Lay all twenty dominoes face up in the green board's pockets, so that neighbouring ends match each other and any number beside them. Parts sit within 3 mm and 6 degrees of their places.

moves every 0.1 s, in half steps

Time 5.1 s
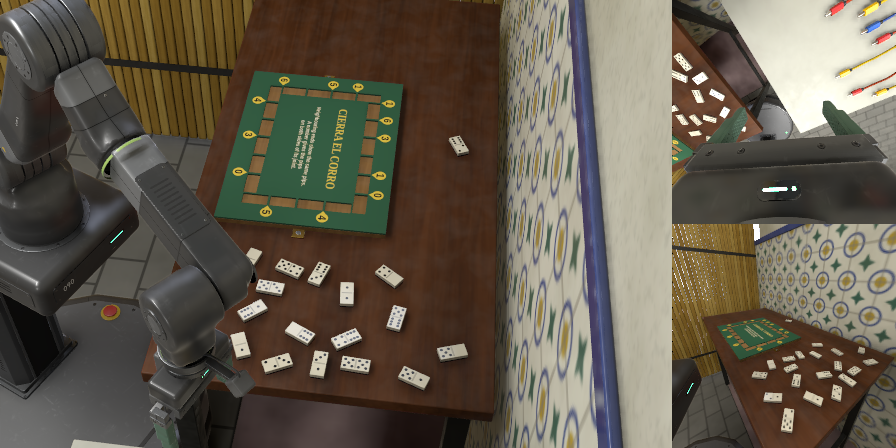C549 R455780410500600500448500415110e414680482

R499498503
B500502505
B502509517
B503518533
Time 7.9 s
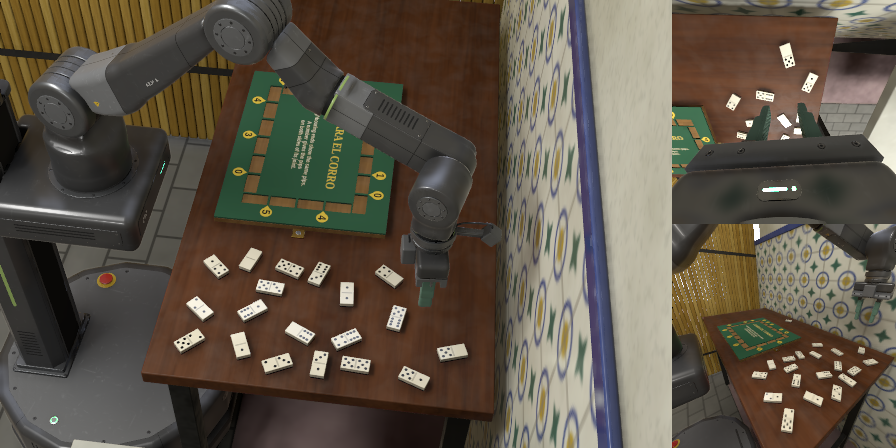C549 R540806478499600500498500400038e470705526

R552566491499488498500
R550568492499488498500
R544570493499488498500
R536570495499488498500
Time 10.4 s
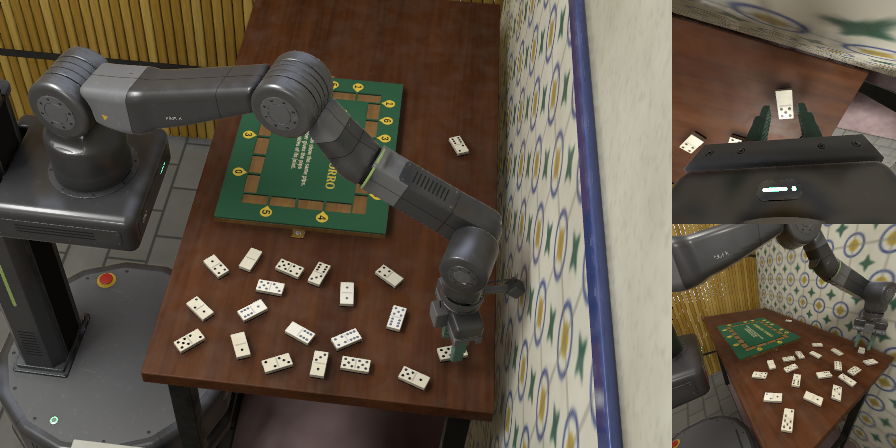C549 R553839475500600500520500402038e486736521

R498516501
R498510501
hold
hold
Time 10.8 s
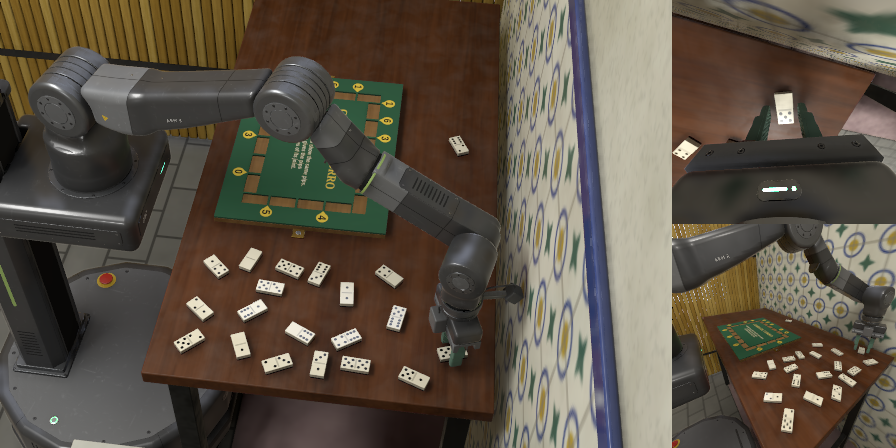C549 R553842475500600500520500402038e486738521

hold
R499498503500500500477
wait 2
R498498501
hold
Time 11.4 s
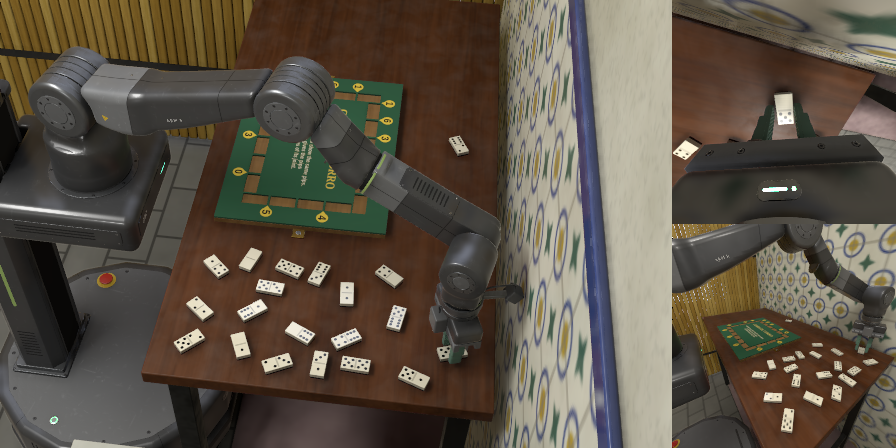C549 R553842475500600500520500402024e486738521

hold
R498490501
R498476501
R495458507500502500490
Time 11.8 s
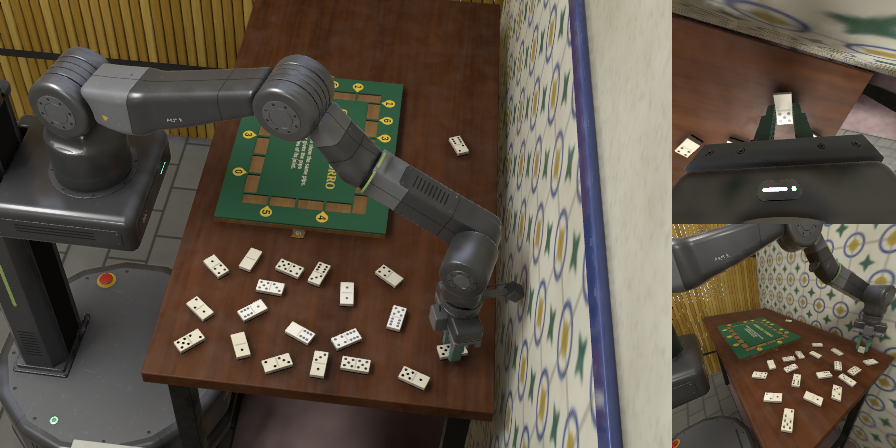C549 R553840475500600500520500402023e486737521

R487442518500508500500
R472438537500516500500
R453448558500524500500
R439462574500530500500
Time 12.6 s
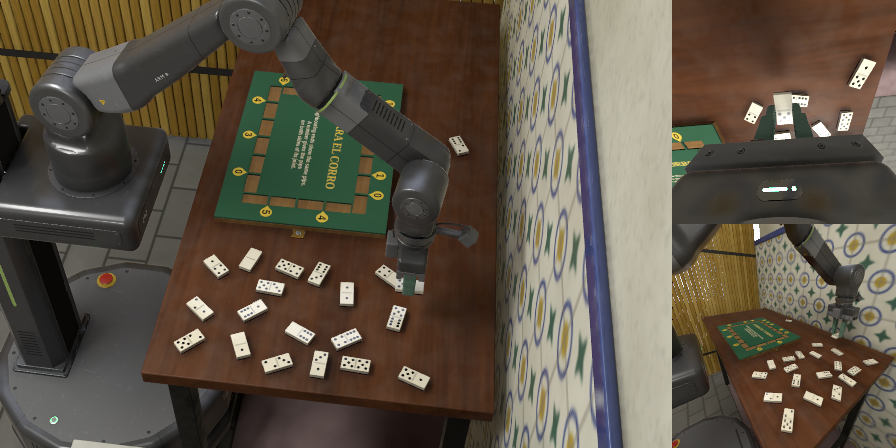C549 R533825500500600500482500402023e474704535

R433498584500534500500
R433498584500534500500
R432498582501534502500
R434498581501534502500
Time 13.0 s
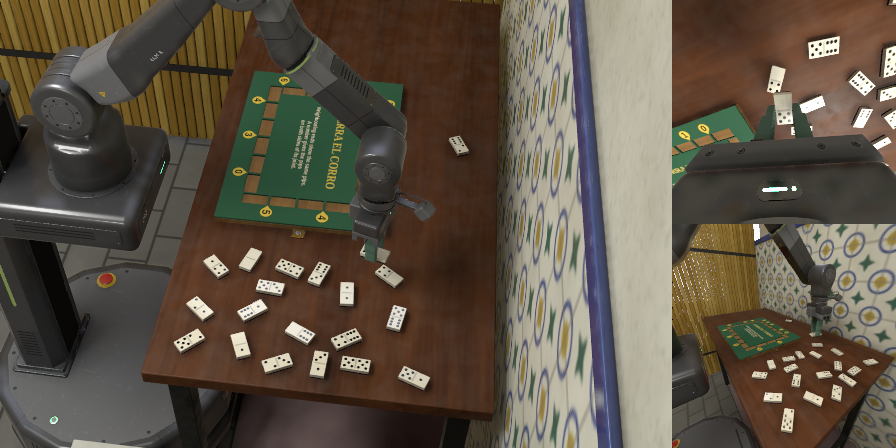C549 R519825519500600500458500409023e467694546

R435500583500534500500
R435498583502534499500
R432498582502534499500
R432498582501534502500
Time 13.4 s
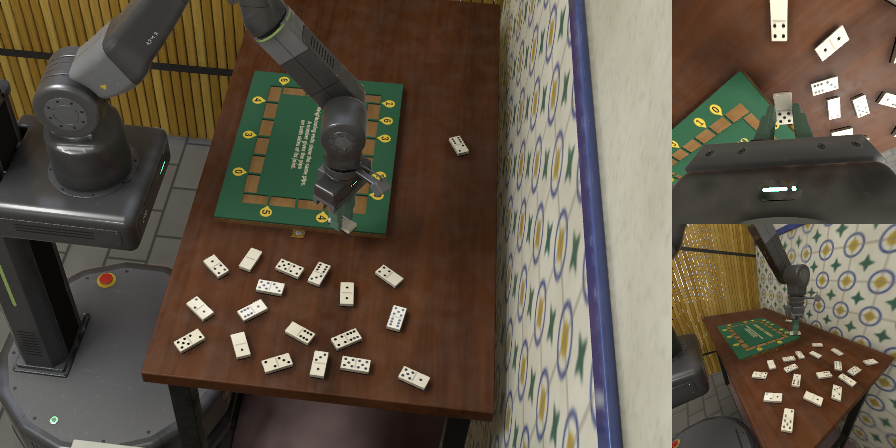C549 R505825537500600500436500424023e461687556

R435500583501534502500
R435500583500534500500
R434498581500534500500
R434498581502534499500
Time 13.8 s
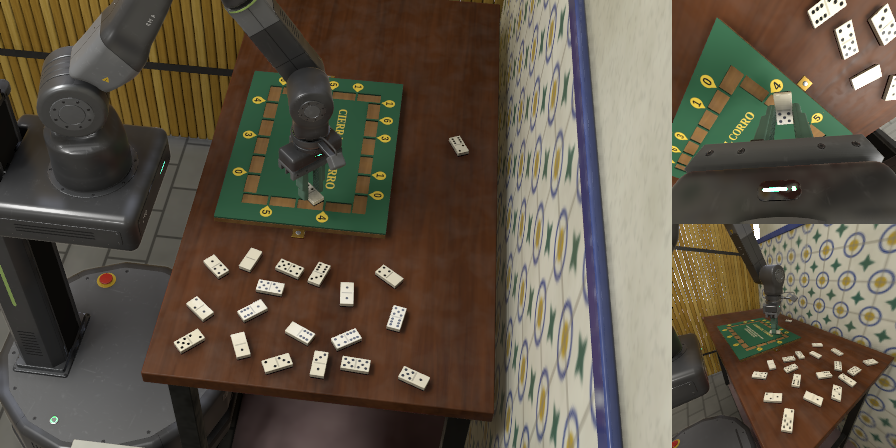C549 R491825555500600499418500443023e454682568

R434498581502534499500
R433500579501536502500
R436502578501536502500
R443506572502534499500
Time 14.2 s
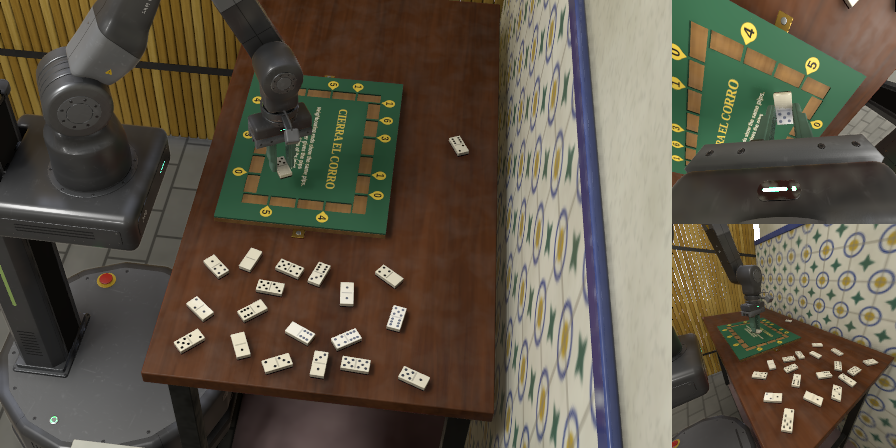C549 R477825573500600499406500466023e447679581

R447512563502534499500
R455518552501534502500
R466524542501534502500
R475528531502534499500
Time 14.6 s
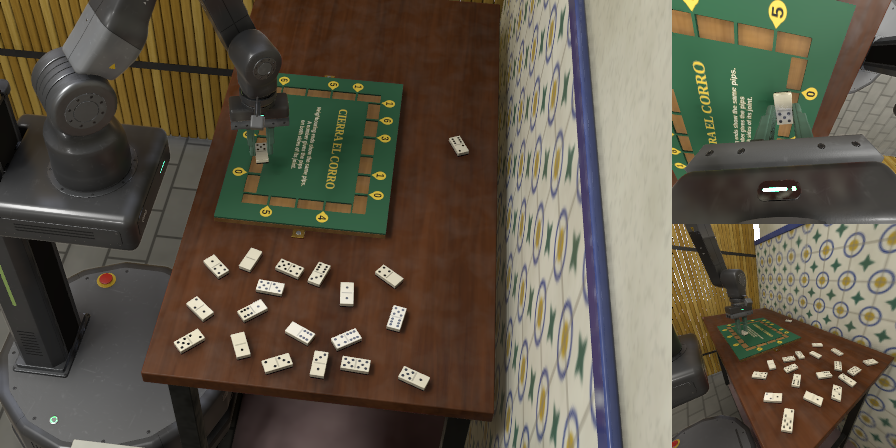C549 R467829586500600500400500492023e445681592

R486528516502532499500
R492524506500526500500
R498516501500520500500
R499508498500512500500
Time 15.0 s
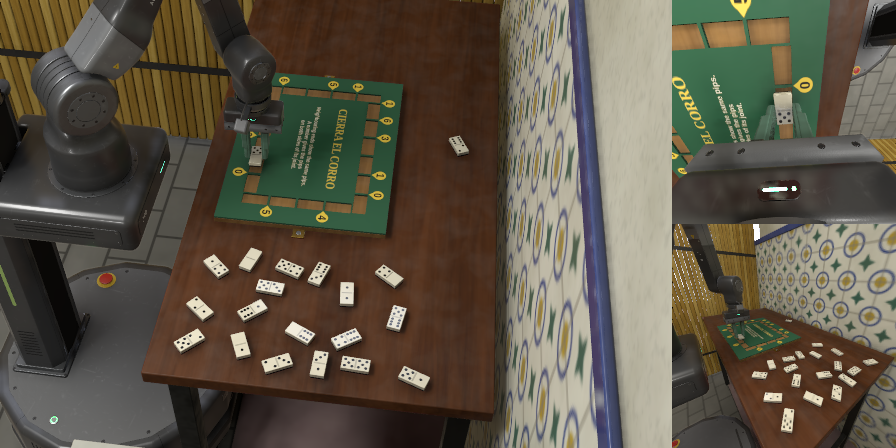C549 R465835588500600500401500512023e449685597

R499504498
hold
hold
R499500498
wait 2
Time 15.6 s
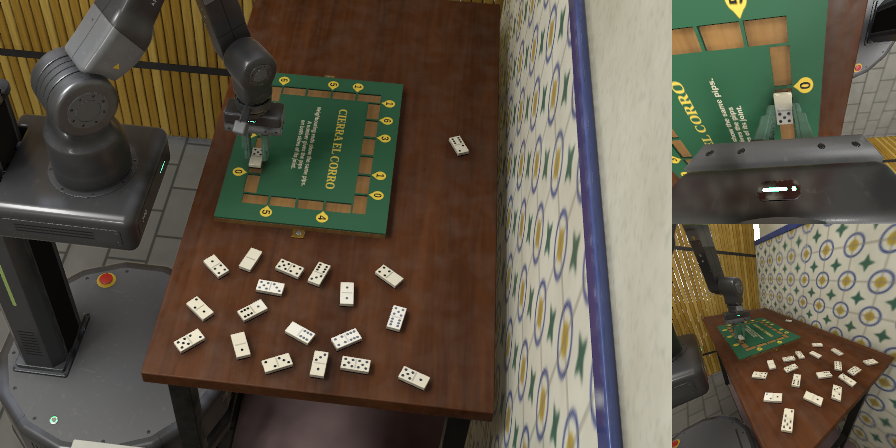C549 R465835588500600500401500514023e449686598

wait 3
R498500496
hold
hold
R499498498
hold
R499500498
R498504501
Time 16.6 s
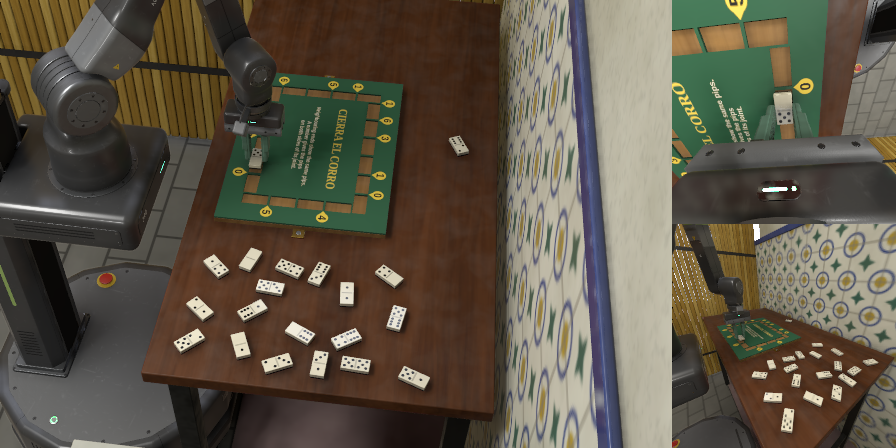C549 R465836588500600500401500514023e450686597

R496508502
R498512501
R497512499
R499510498
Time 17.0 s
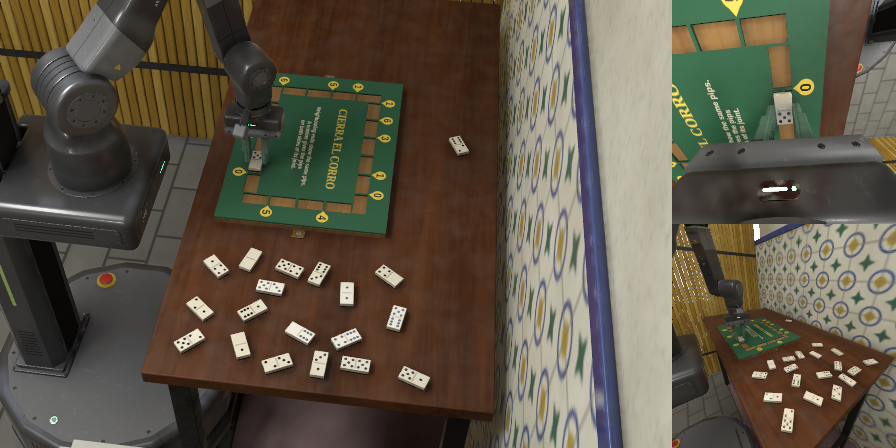C549 R465838588500600500401500514023e452689599

R499506498
R499504498
hold
hold
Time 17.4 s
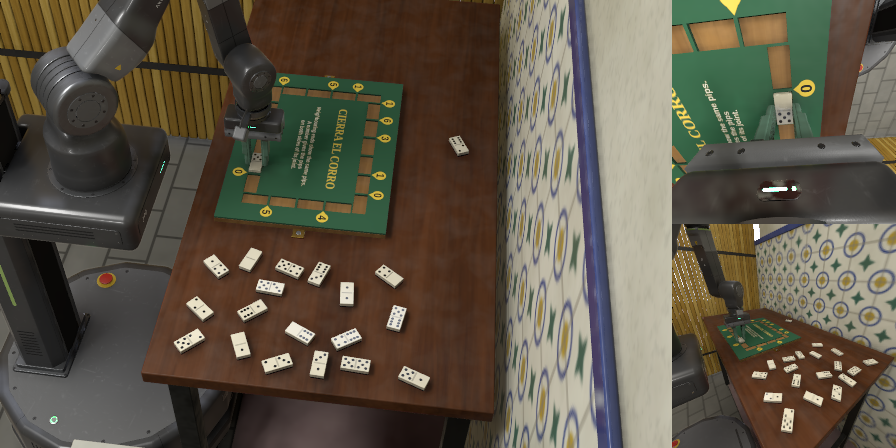C549 R465839588500600500401500514023e453689600

R499498498
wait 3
R499500498500500500510
hold
hold
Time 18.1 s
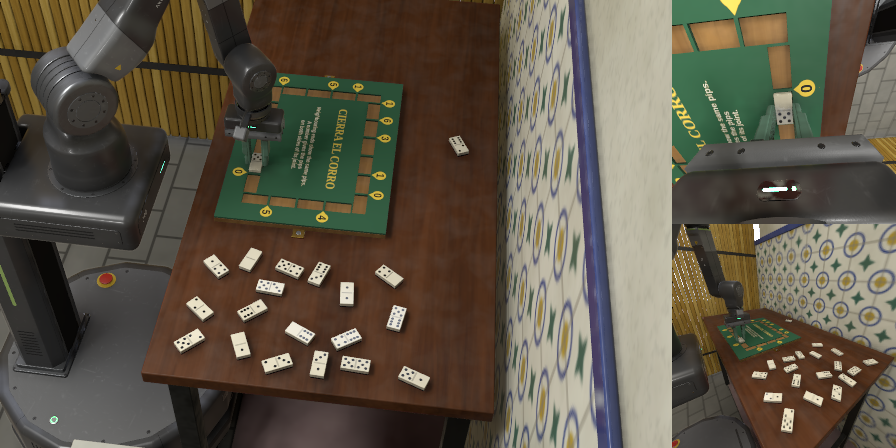C549 R465839588500600500401500514023e453689600

hold
hold
hold
R497494499
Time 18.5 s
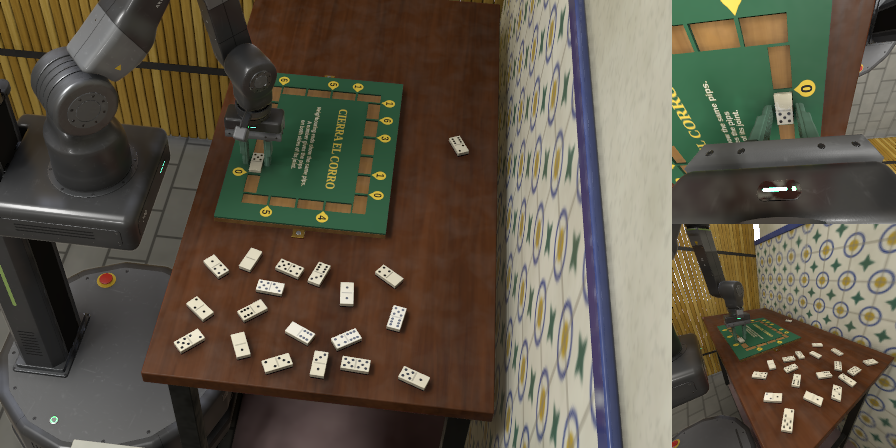C549 R465839588500600500401500514033e453689600

R497480499
R498466492502496499500
R501452475502488499500
R505450453500480500500
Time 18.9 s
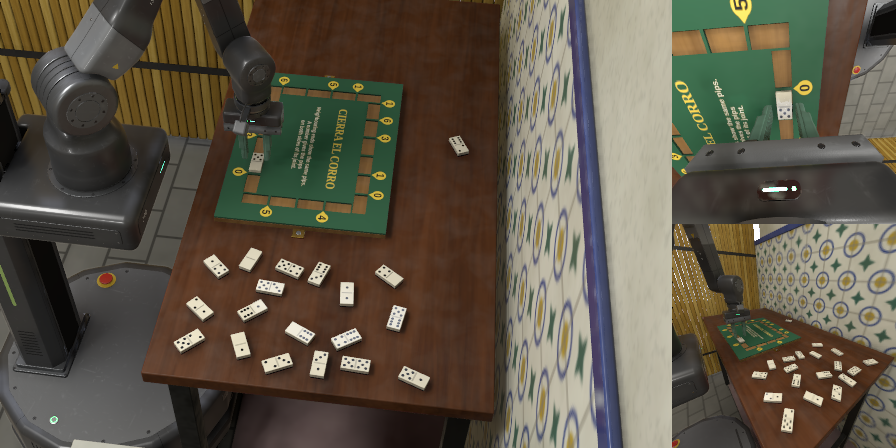C549 R465832586500600500400500510033e447683594

R508460428500468500500
R511474411500456500500
R512484406500450500500
R512492404498450501500
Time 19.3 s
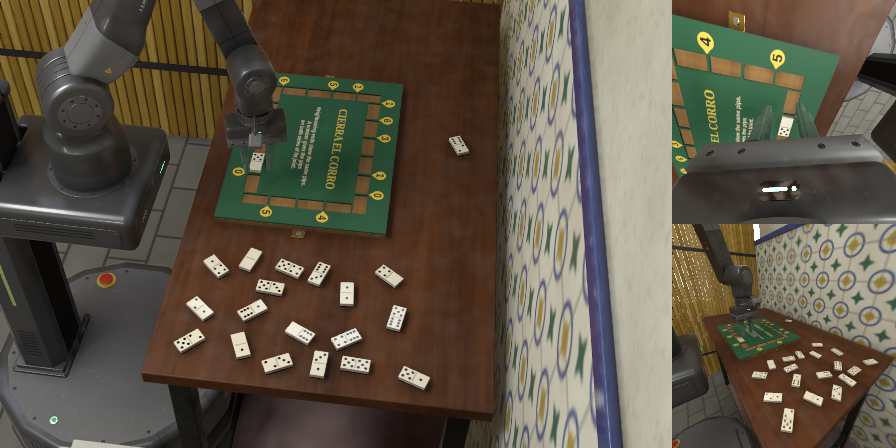C549 R467826568500600501402500479033e446678578

R512496404497448499500
R512498404499448498500
R512500404500448500500
R512502404498448501500
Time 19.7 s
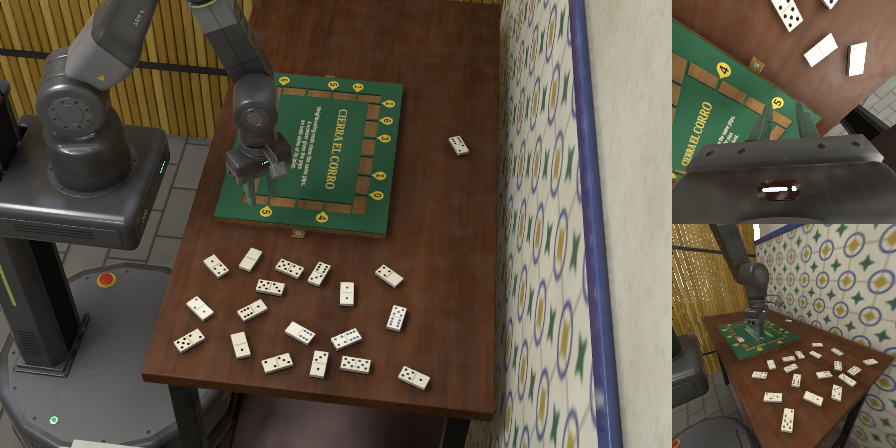C549 R470825547500600501417500444033e449678562

R512500404497448499500
R512502404499448498500
R512508404500448500500
R512516409498448501500
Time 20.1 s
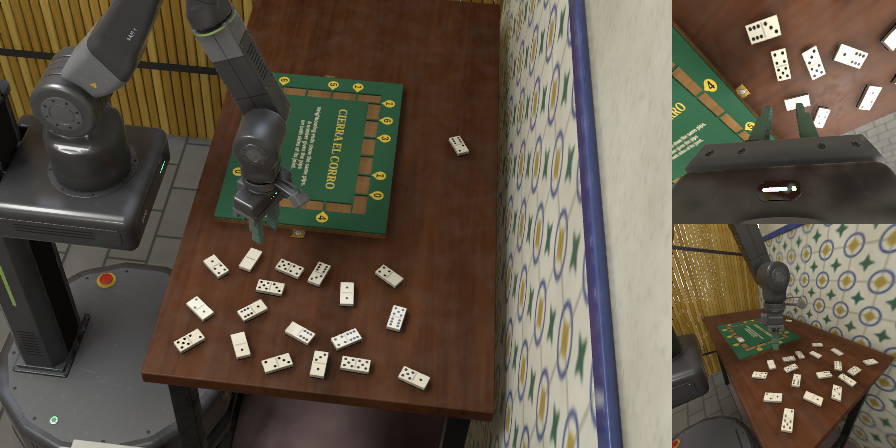C549 R472826526500600501445501416033e451680547

R510526419497452499500
R507538434497458499500
R504546455498468501500
R503546476500480500500
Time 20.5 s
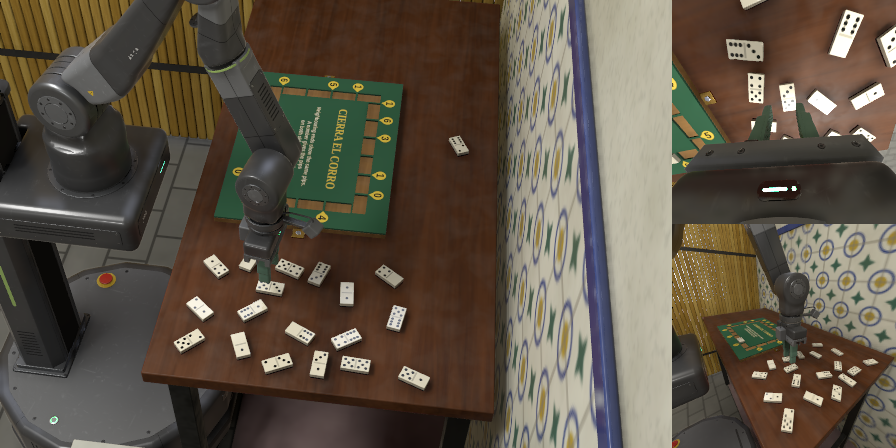C549 R474834511499600500474500403033e457688535

R502540490499492498500
R499532498
R498520501
R498512501
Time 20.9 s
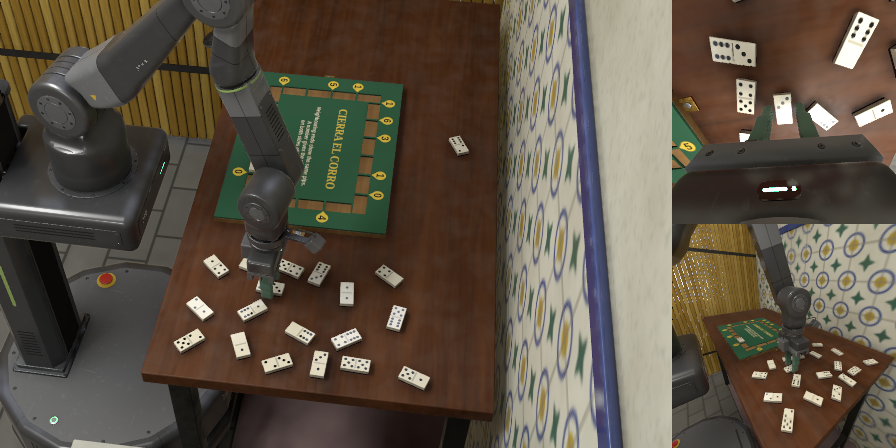C549 R474841510500600500478500403033e463694532

hold
hold
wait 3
R499500503
R498500505
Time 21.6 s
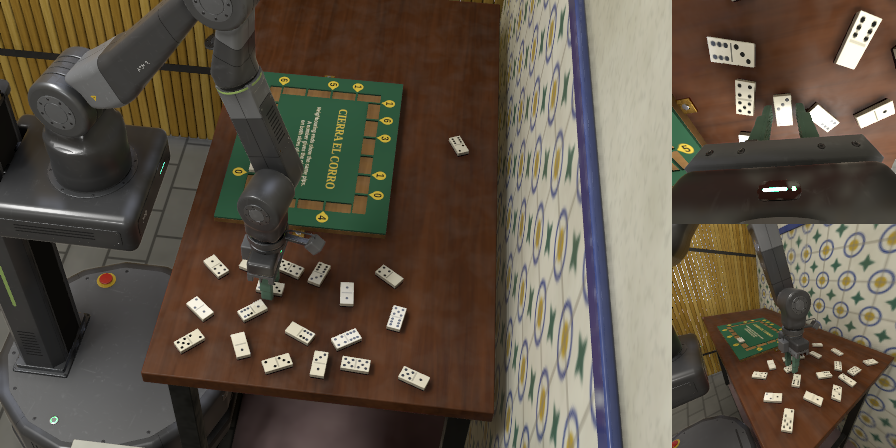C549 R474842510500600500477500403033e463694532

hold
R498498501
hold
R498498501500500500482
hold
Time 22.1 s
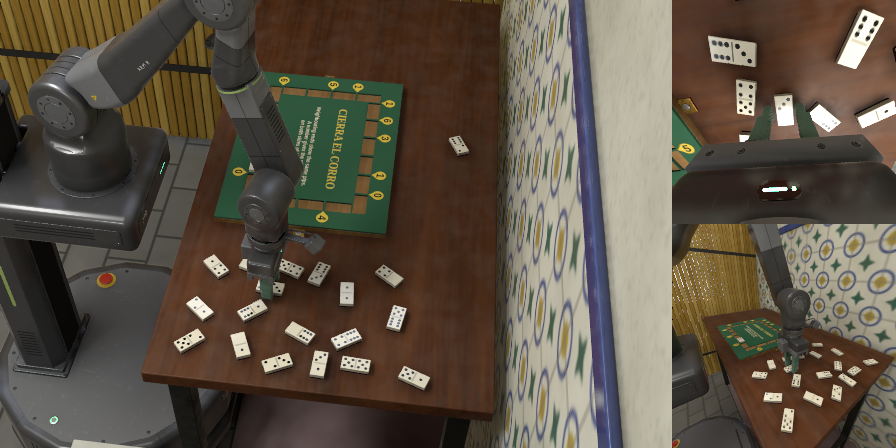C549 R474842510500600500477500403033e463694532

hold
hold
R498498501
R498486501
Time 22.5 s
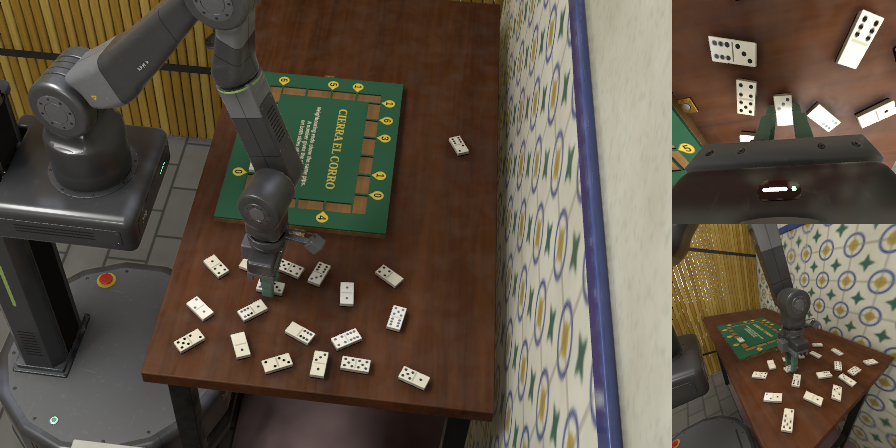C549 R474842510500600500477500403023e463694532

R498472501
R497454513500492500500
R496442527500484500500
R495444552500474500500
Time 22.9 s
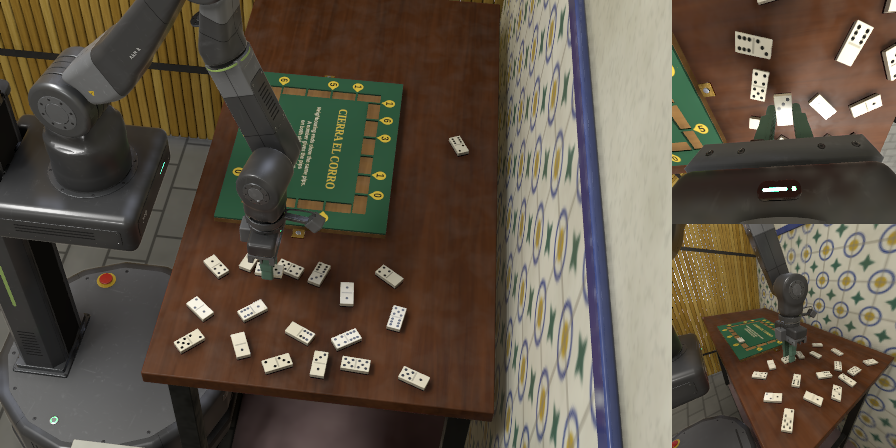C549 R474832514500600500486500401023e457687537

R494454575500462500500
R490470590500454500500
R488482596500450500500
R491490597500450500500
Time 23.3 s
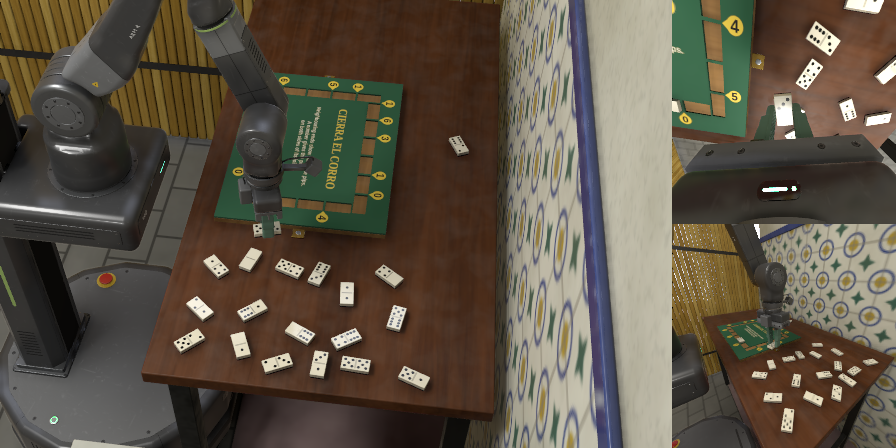C549 R472826534500600499521499402023e451680552

R491496597502450499500
R489500598503450501500
R489500598501450502500
R489498598500450500500
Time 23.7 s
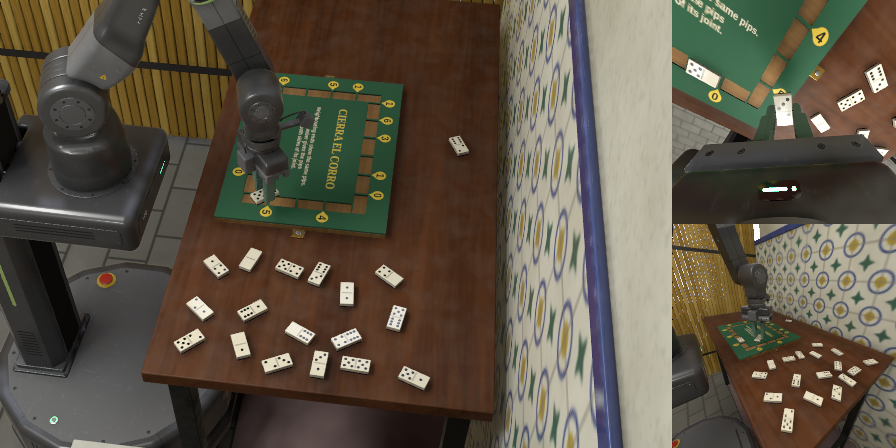C549 R470826556499600499556500417023e449678567

R491498597502448499500
R491500597502448499500
R491500597503450501500
R491502597503450501500
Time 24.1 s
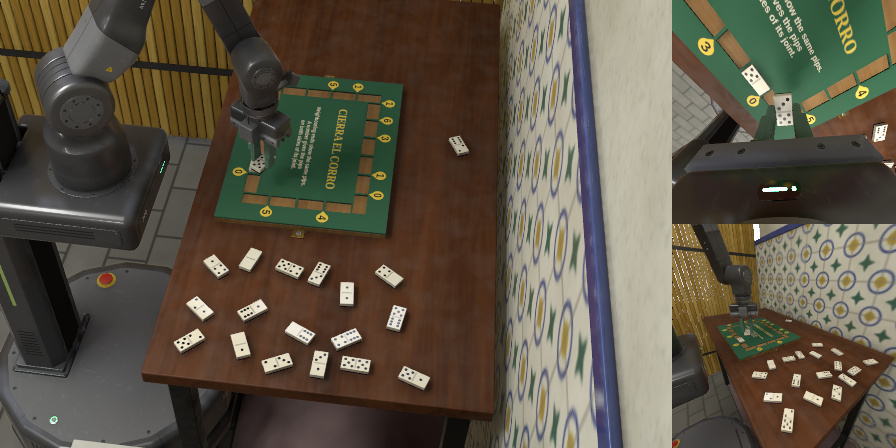C549 R469825577500600499584500445023e445678582

R490504595502450499500
R492508590500452500500
R494514580500454500500
R494522564503464501500
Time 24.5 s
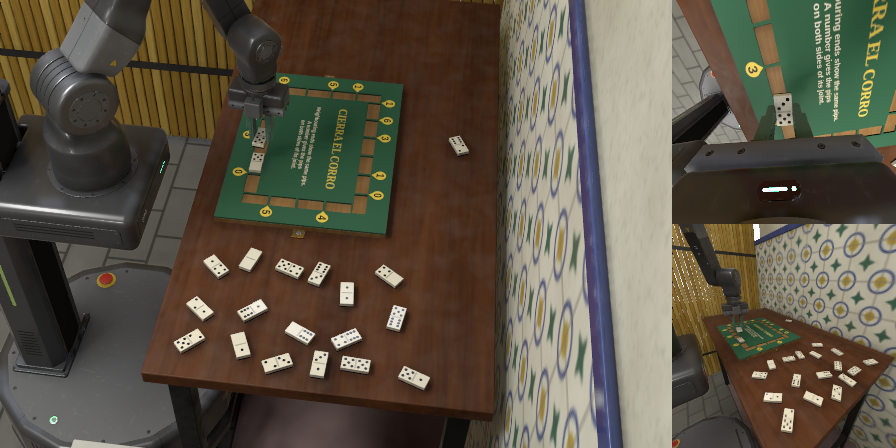C549 R467828596500600499598500478023e441680596

R496526549503476501500
R498528530502486499500
R498528514
R497522504500500500500
